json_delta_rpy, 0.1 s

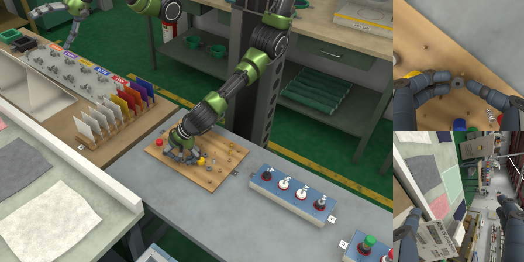R 648 -364 402, 87 -22 -44, 43 -11 90, 126, tips 0 -75 146, 12 74 147, -12 74 147. L 564 102 0, 0 0 -100, 54 -84 0, 22, tips 0 20 129, 12 -19 131, -12 -19 131. Base. Camera 1138 626 897, -56 -45 -69, -61 79 -1

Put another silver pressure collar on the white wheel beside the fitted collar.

{"left": {"grip": 0.13, "thumb": {"thumb_x": 0.0, "thumb_y": -5.2, "thumb_z": 0.0}, "index": {"index_x": 0.0, "index_y": 4.7, "index_z": 0.0}, "middle": {"middle_x": 0.0, "middle_y": 5.1, "middle_z": 0.1}}}
